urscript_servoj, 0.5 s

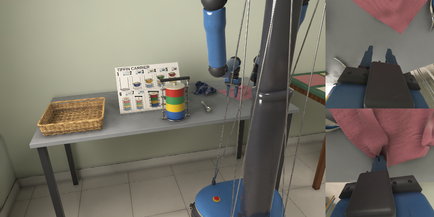R joints 13 14 66 0 -80 -113, 501 -309 15, 0 0 -100, 98 19 0, 2. L joints -42 10 79 0 -89 -5, 389 -64 52, 0 0 -100, -73 -68 0, 40. Torso joints 806. Base. Camera -1108 702 715, 89 -17 -42, -21 -98 -4
servoj([0.2208, 0.2444, 1.1599, 0.0049, -1.4036, -1.9795]) # right
rq_move(249) # right
servoj([-0.7377, 0.1768, 1.3720, -0.0031, -1.5498, -0.0874]) # left
rq_move(148) # left
set_torso([0.806])
set_base([0.000, 0.000, 0.0000])

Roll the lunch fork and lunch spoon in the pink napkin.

servoj([0.2203, 0.2439, 1.1611, 0.0051, -1.4044, -1.9793]) # right
rq_move(246) # right
servoj([-0.8264, 0.3792, 1.0549, 0.0007, -1.4338, -0.2737]) # left
